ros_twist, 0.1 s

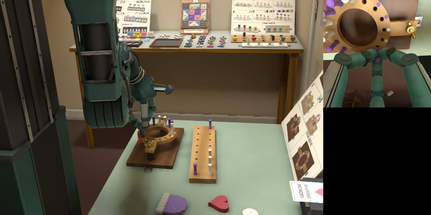R 59 344 97, 0 0 -100, -55 -84 0, 1, tips 0 -9 151, 8 5 152, -7 4 152. Base. Camera 336 -643 595, -19 90 -40, 98 19 -5

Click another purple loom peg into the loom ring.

twist: {linear: {x: 0.005, y: 0.001, z: -0.042}, angular: {x: 0.00, y: 0.00, z: 0.00}}
gripper: {position: 0.015}
thumb: {thumb_x: 0.000, thumb_y: 0.000, thumb_z: 0.000}
index: {index_x: 0.000, index_y: 0.000, index_z: 0.000}
middle: {middle_x: 0.000, middle_y: 0.000, middle_z: 0.000}
cmd_vel: {linear: {x: 0.000, y: 0.000}, angular: {z: 0.00}}
